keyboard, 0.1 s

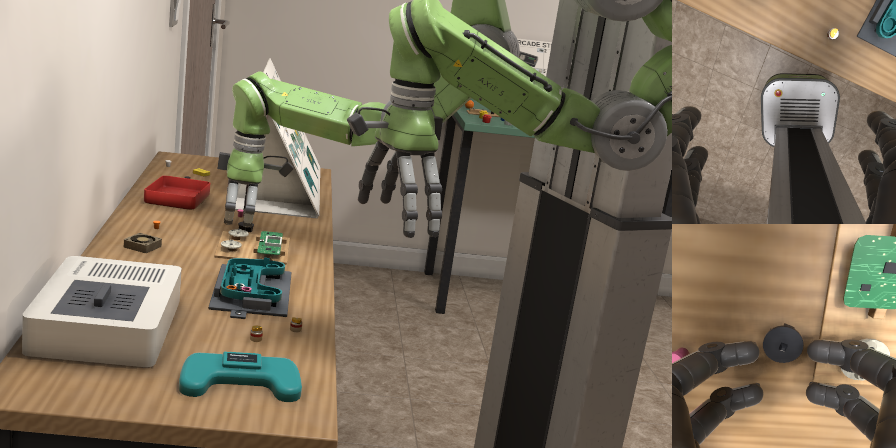R -132 565 1737, -7 100 -1, 9 0 -100, 33, tips 18 -25 131, 18 24 131, -18 24 131, -18 -24 131. L 126 364 1251, 0 100 0, -39 0 92, 126, tips 18 74 147, 18 -74 147, -18 -74 147, -18 74 147. Base. Camera 1380, 3 30 95, 99 -11 0

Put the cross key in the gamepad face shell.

R> f1 x1
